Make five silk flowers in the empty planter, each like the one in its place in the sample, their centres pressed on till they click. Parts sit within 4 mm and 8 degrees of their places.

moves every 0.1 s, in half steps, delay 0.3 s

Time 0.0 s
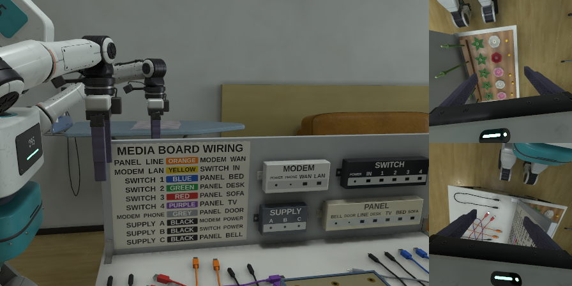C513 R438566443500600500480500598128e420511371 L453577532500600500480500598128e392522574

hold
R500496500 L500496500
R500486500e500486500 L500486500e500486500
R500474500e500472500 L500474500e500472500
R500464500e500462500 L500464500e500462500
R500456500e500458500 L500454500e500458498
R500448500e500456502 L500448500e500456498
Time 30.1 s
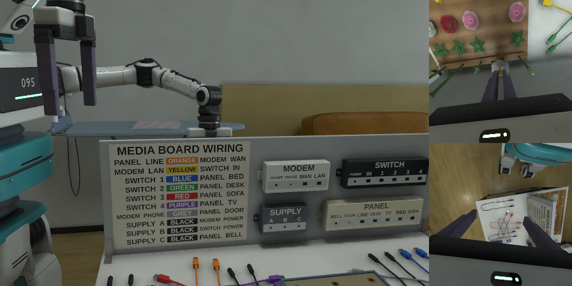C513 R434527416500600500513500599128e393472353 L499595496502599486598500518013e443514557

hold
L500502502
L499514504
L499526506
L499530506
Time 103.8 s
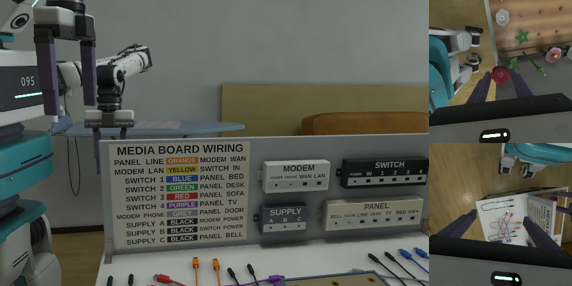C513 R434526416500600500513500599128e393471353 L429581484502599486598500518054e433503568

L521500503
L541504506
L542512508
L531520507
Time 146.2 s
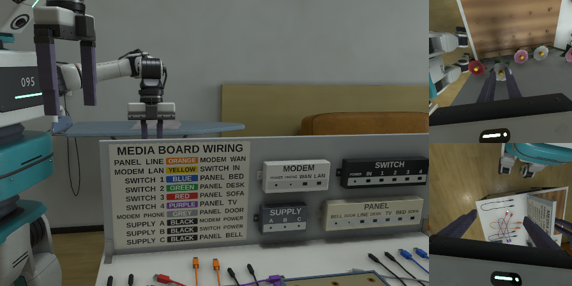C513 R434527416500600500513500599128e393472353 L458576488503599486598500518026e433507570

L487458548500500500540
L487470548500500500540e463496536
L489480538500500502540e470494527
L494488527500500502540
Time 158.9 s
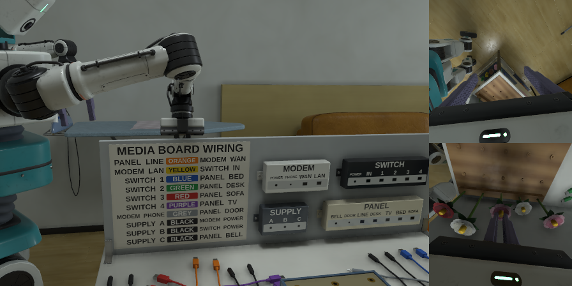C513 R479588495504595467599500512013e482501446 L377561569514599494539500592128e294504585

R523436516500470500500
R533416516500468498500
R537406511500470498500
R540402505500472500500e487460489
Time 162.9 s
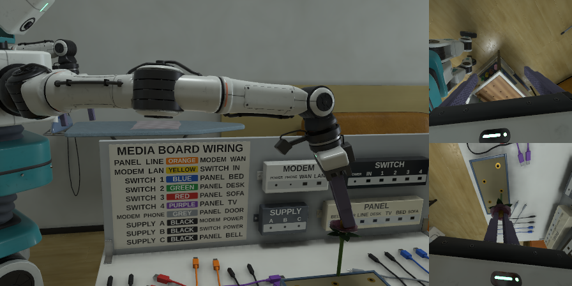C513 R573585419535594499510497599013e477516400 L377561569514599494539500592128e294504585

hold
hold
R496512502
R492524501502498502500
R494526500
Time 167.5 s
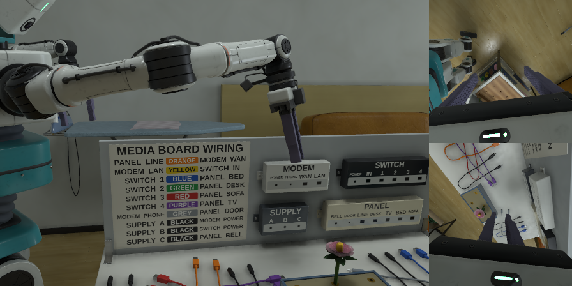C513 R552561453525596488539501592026e480505412 L377561569514599494539500592128e294504585

R447462581500514498500
R446470583498516496500
R446480585498520494500
R444492582499522492500e492474568
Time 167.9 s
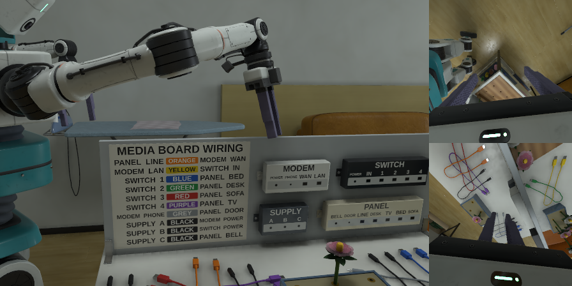C513 R539549473525596487549499587026e481499421 L377561569514599494539500592128e294504585

R441514574499524492500
R437536566498524494500
R439560550500524498500
R441576536502524500500
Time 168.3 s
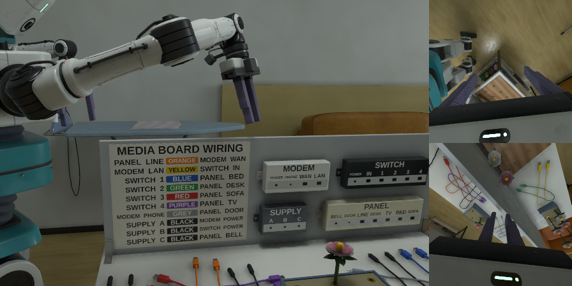C513 R527544491527594481561498579026e480493436 L377561569514599494539500592128e294504585

R447586518502522500500
R452592505502522502500
R458596493502524504500
R463598484502526504500e510534497
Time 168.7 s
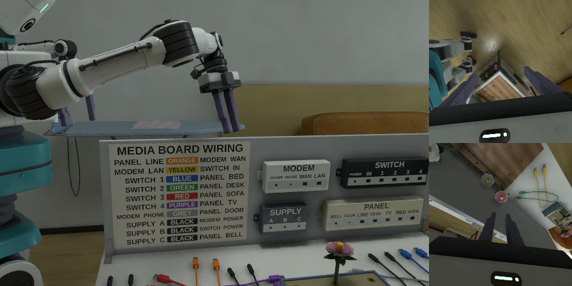C513 R514556503526593476575497566026e480495446 L377561569514599494539500592128e294504585

R470596476502528504500e509530491
R474588472502526504500
R482572475502522504500
R489556479500518504500
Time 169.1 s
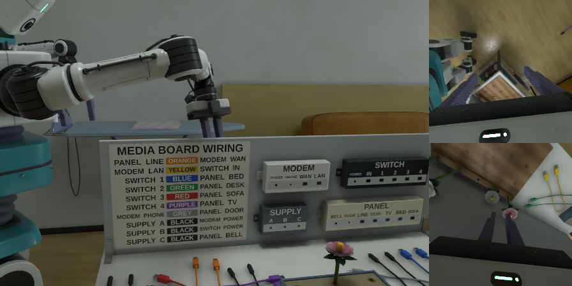C513 R505574503521594472584497554026e482503447 L377561569514599494539500592128e294504585

R493536484500512502500
R497520490500508500500
R498510496
hold
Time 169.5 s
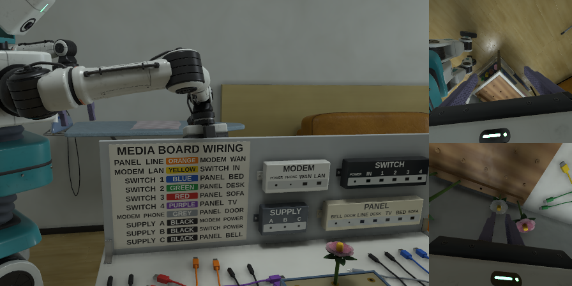C513 R500594497512594469594500535026e483509446 L377561569514599494539500592128e294504585

hold
hold
R500498496
R501502492
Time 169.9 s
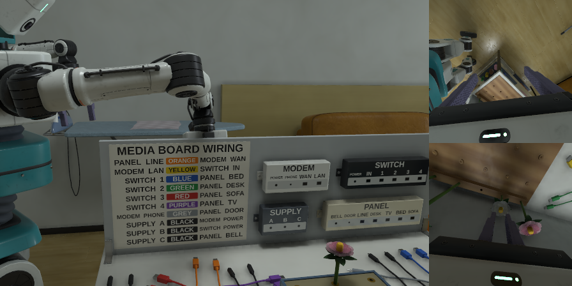C513 R499597495511594469595500532026e484511445 L377561569514599494539500592128e294504585

R500514494
R500526498
R500530500
R500526500
R500514500
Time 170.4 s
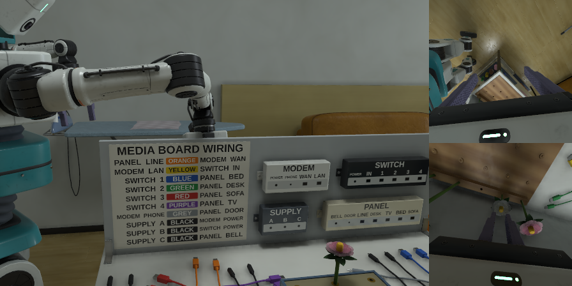C513 R499598494511594469595500532026e484511444 L377561569514599494539500592128e294504585

hold
hold
R500500500500500502474
hold
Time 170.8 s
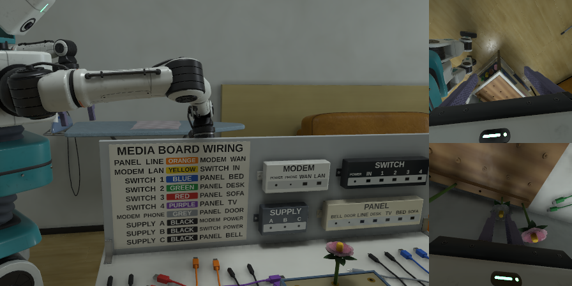C513 R499603494511594469595500532026e484513445 L377561569514599494539500592128e294504585

hold
hold
hold
hold
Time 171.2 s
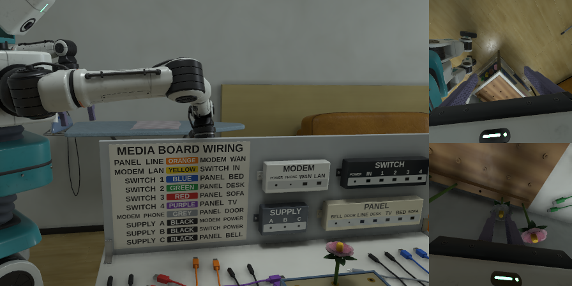C513 R499603494510595469595501532022e484514445 L377561569514599494539500592128e294504585

R500492500
R500476500
R500462500
R500456500
R500456506
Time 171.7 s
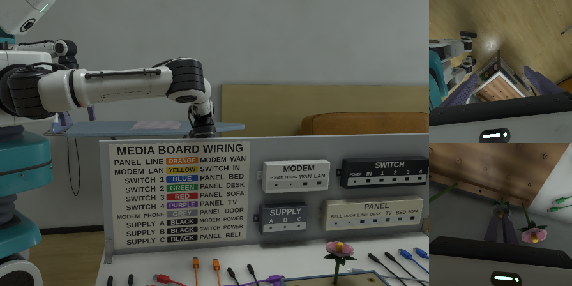C513 R499602494510594469595501532013e484513445 L377561569514599494539500592128e294504585

R497458518
R494466524
R496476524
R497486518
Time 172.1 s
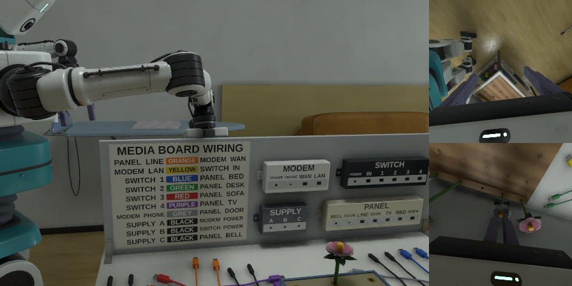C513 R499593495510595469595500532013e484510444 L377561569514599494539500592128e294504585

hold
hold
hold
hold
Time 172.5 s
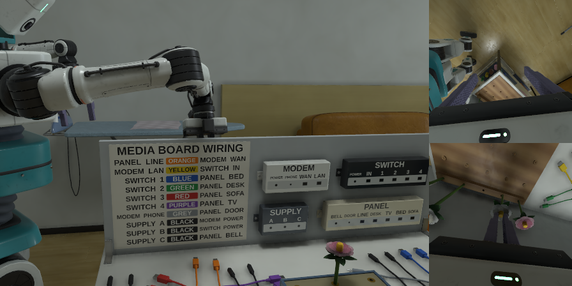C513 R498588500510594469595501532013e483508448 L377561569514599494539500592128e294504585

R503482510500488498500
R509460519500476498500
R511432519500470498500e492464505
R513412515498468498500
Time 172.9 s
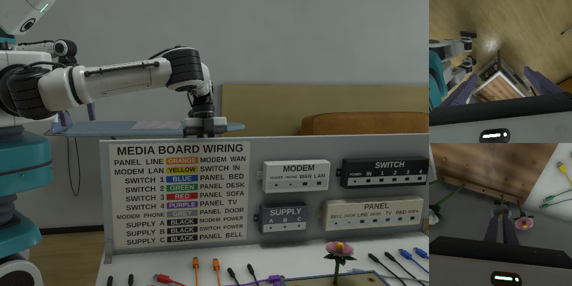C513 R498587500511594469594500533013e483508448 L377561569514599494539500592128e294504585

R513400509498470498500
R514396503498474498500
R514394497498476498500
R515394493498478498500e483448487
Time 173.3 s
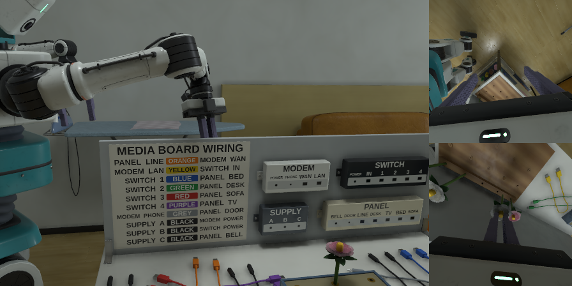C513 R501571504519594472584499554013e481501448 L377561569514599494539500592128e294505585

R517394489498482498500e477440484
R519396485500484498500e473440484
R521398479500484496500e473448480
R524400474498484496500e477460480
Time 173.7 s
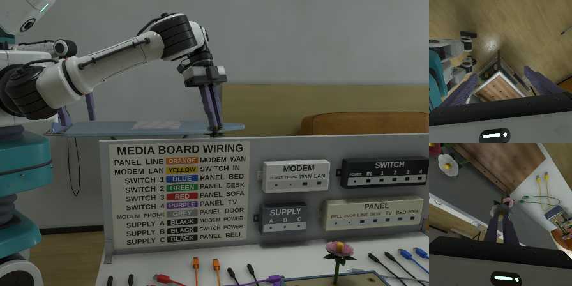C513 R504547503525594476573498569013e478491445 L377561569514599494539500592128e294504585

R528406466498486498500e483468479
R535414456500488498500e480466473
R544438443500492496500e485476461
R546464435500494496500e497496454
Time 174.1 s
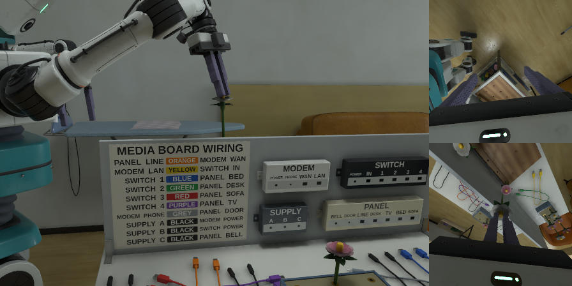C513 R509524498530593479563497577013e473480441 L377561569514599494539500592128e294505585

R551498425e510514445
R551526419
R547546419
R543558423498500502500
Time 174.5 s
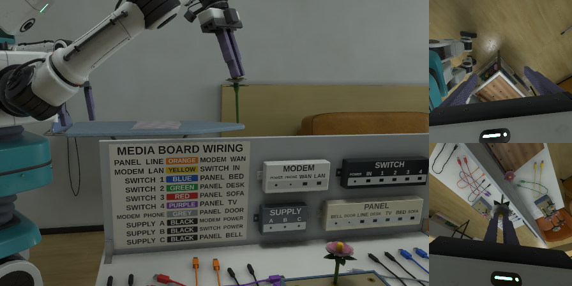C513 R518513485533593482559495581013e470475433 L377561569514599494539500592128e294505585

R539564426
R537570428500502502500
R533572428500502502500
R531574430498500502500
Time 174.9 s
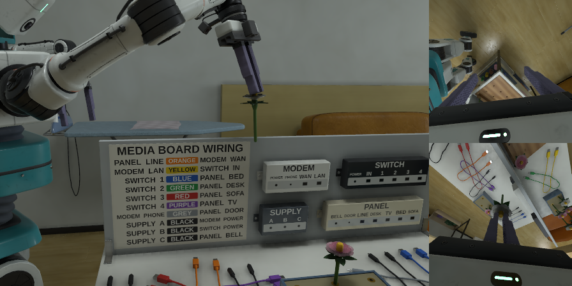C513 R529524467532593481558496581013e474484418 L377561569514599494539500592128e294505585

R529576432498498502500
R528578434
R528578434500498504500
R526578436e494562464
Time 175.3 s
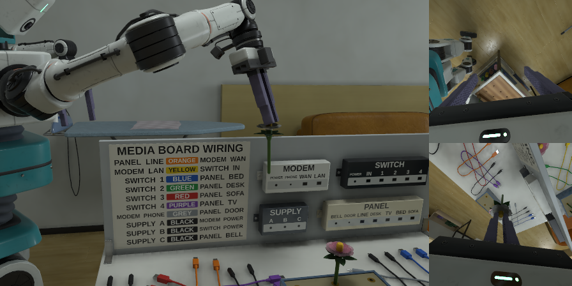C513 R535538453531593481559497581013e475496405 L377561569514599494539500592128e294505585

R526578434498498502500
R527580432498496502500
R526580436500494502500
R524578437500494502500
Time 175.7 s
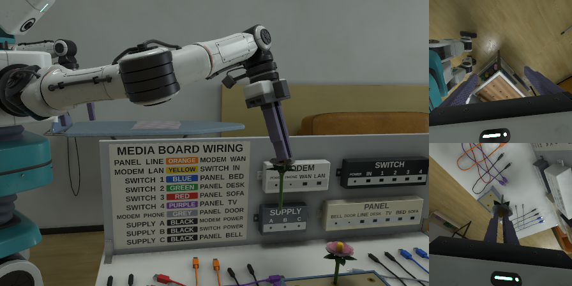C513 R542558436528594481558499582013e474509396 L377561569514599494539500592128e294504585

R522572441498494502500
R520562447500492500500
R517546459500490500500
R510530473500490500500
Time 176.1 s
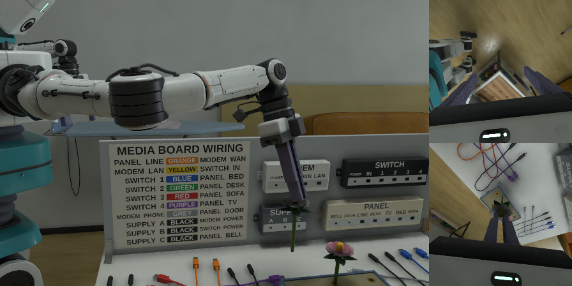C513 R548576422527594481554501584013e471518389 L377561569514599494539500592128e294504585

R505514486500494500500
hold
hold
hold
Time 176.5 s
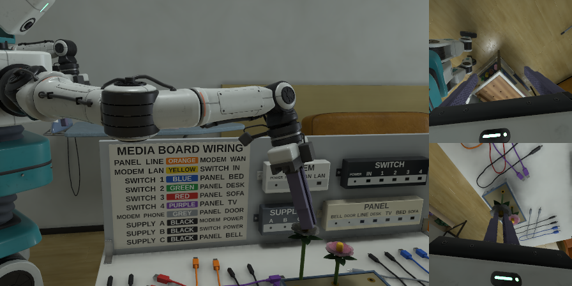C513 R551585414528595483548501588013e468522386 L377561569514599494539500592128e294504585

R494500506
R489502509
R492508505
R496518502
R500522500
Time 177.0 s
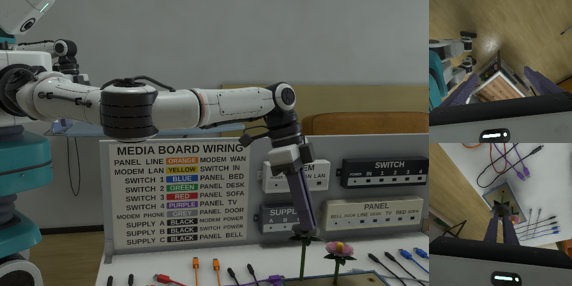C513 R551585414528594483548501588013e468523385 L377561569514599494539500592128e294504585

R500522500
R500520500
R500518500
R500512500
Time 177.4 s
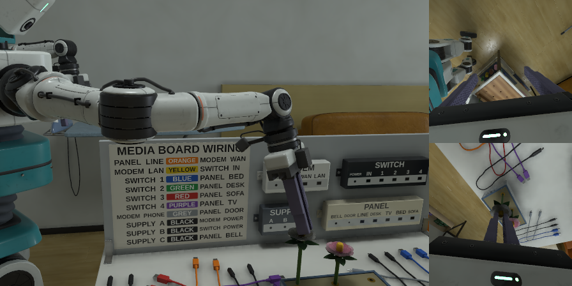C513 R549588415528594483548502588013e468523385 L377561569514599494539500592128e294504585

hold
hold
hold
R500508500502498500509
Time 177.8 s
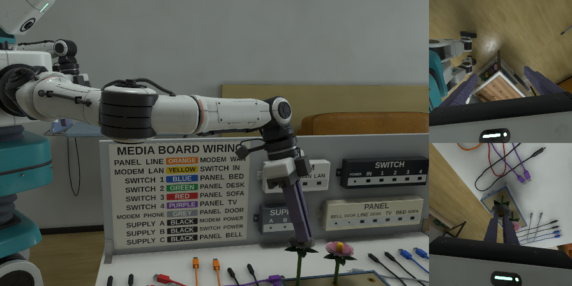C513 R549592415528594483548502588013e468523385 L377561569514599494539500592128e294504585

R500518500
R500522498500500500500
R500520500
R500514502
R500508500
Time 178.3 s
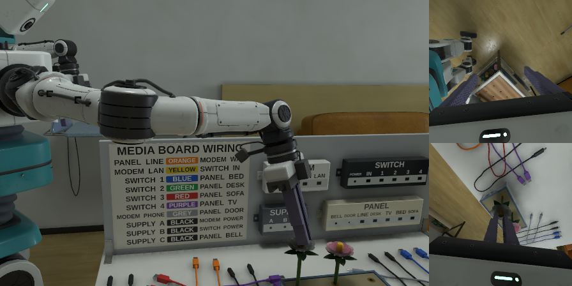C513 R549594414528595484547501588013e468523385 L377561569514599494539500592128e294504585

hold
R500502500500500500513
hold
hold
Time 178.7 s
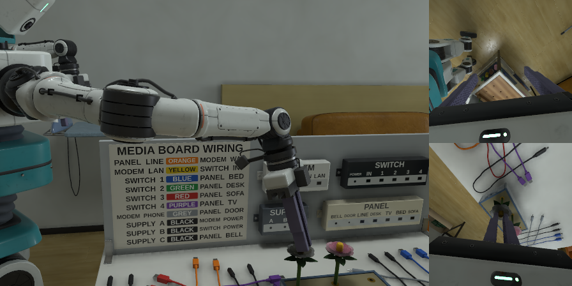C513 R550597414528595484547501588013e468523385 L377561569514599494539500592128e294504585

hold
hold
hold
hold
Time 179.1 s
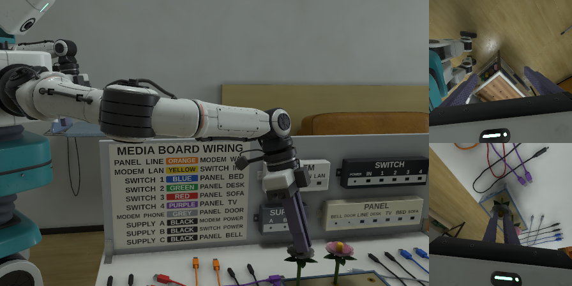C513 R549598414528595484547501588026e468523385 L377561569514599494539500592128e294504585

hold
R500494500
R500484500
R498474500
R502468500
R514472501
